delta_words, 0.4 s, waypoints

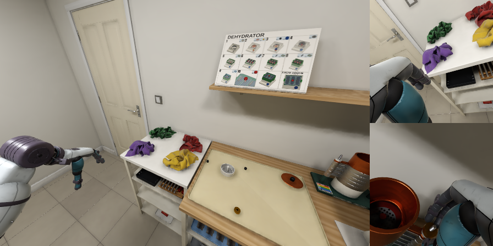R 988 462 395, 2 100 2, 61 -3 79, 30, tips 21 33 153, 34 83 155, 9 83 154. L -443 472 405, 0 100 0, -7 0 -100, 119, tips 21 14 152, 30 -130 154, 6 -130 154. Base. Camera 684, 0 47 88, 100 0 0

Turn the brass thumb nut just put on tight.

R down 1 away 1 tipaway 1 ccw 22 tipleft 1 close 8t500504500i500495500m500495500 L down 1 away 1 tipaway 0 B500500500
